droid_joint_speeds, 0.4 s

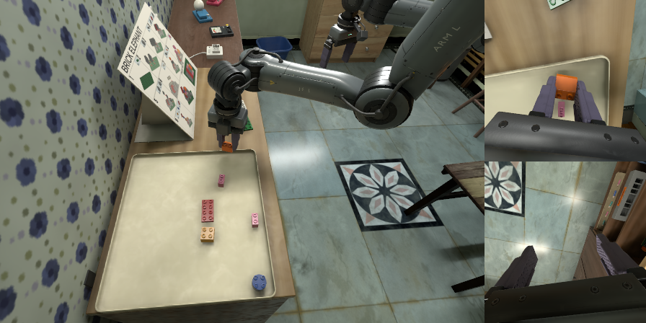R joints 15 -9 -31 78 7 -95 25, 463 6 127, 0 0 -100, 0 100 0, 94. L joints 3 3 34 86 65 -90 38, 304 514 74, -1 0 -100, -68 -73 0, 30. Torso joints 657. Base. Camera -139 708 609, 54 -29 -79, -45 -89 3

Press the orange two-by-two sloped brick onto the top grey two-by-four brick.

[0.00, 0.00, 0.00, 0.00, 0.00, 0.00, 0.00, 0.00, -0.15, 0.10, -0.30, 0.23, -0.46, -0.22, -0.53, 1.00, 0.000, 0.000, 0.000, 0.000]
